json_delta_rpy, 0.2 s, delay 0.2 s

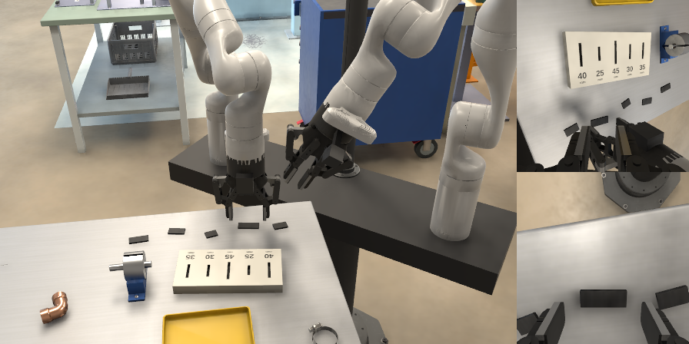R 413 -16 41, 0 0 -100, -50 87 0, 64. L 443 120 195, 25 -43 -87, 43 -75 50, 22. Camera 1167 498 721, -71 -46 -54, -53 85 -2

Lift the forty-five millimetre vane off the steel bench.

{"right": {"position": {"x": -0.6, "y": 0.2, "z": -3.5}}}
